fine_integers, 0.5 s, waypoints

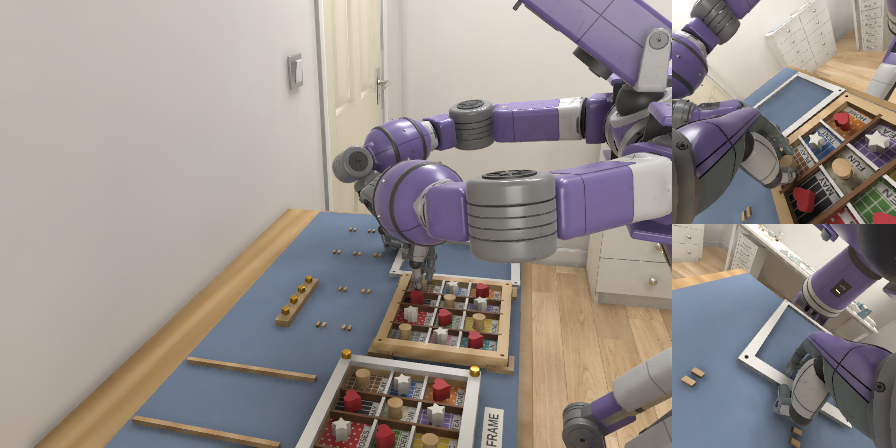R 504 -78 8, 0 0 -100, -100 0 0, 4, tips 17 33 106, 18 59 109, 7 44 64, -10 41 57. L 438 102 44, -4 -1 -100, 12 99 -1, 19, tips 14 -29 125, 24 -62 126, 6 -63 125, -10 -43 56. Base. Camera 289 1052 531, 29 -89 -37, -96 -29 -5
50396,-7761,846,-22222,22168,-21,381,1661,3293,10643,1800,5944,10855,659,4404,6400,-995,4149,5668,43836,10244,4356,-1922,-30999,170,1850,1417,-2920,12452,2429,-6222,12592,576,-6318,12533,-987,-4292,5579,0,0,0

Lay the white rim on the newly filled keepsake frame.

50353,-7720,3403,-22173,22250,13,0,1929,4753,9802,2119,4429,9951,658,4498,6321,-993,4148,5659,45445,11252,6937,108,-31112,196,2758,1516,-2536,12452,2428,-6804,12596,575,-6749,12534,-982,-4089,6447,2,-18,-1
